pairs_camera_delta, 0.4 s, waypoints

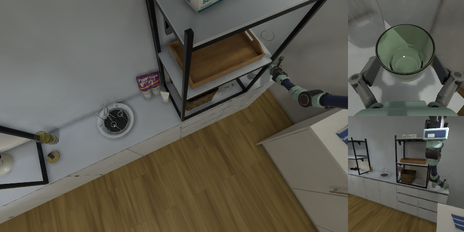R 820 -443 1364, 20 -65 73, 98 20 -10, 96. Base. Camera 1224, -3 -32 -95

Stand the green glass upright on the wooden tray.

position x=+2 y=-9 z=+9 rotation rx=-0.3 ry=-0.1 rz=+0.0
